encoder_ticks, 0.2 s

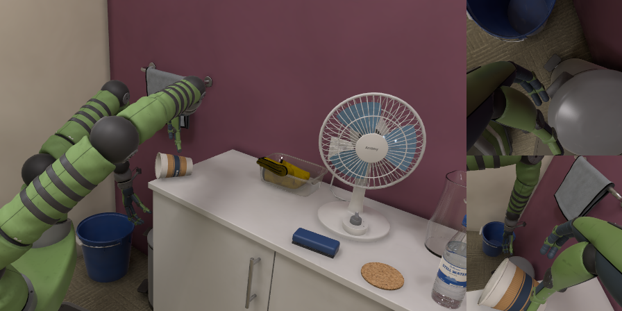R joints -26 52 42 66 -13 58 -45, 478 302 924, -2 10 -99, -22 97 11, 83, tips 15 -7 144, 23 90 144, 6 90 144. L joints 46 41 -30 112 63 33 19, 345 609 453, 66 -49 -57, 46 -33 82, 71, tips 15 2 145, 23 -84 144, 6 -84 143. Torso joints 202. Camera 490 -1028 1429, 13 92 -38, 99 -11 7
1755,2643,2526,2798,1898,2708,1540,83,15,-7,144,23,90,144,6,90,144,2568,2515,1707,3320,2768,2426,2267,71,15,2,145,23,-84,144,6,-84,143,202

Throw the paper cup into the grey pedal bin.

1755,2643,2525,2797,1898,2709,1541,102,16,-16,145,23,102,144,6,102,144,2647,2607,1746,3236,2838,2417,2240,70,15,2,144,23,-84,144,6,-83,144,202
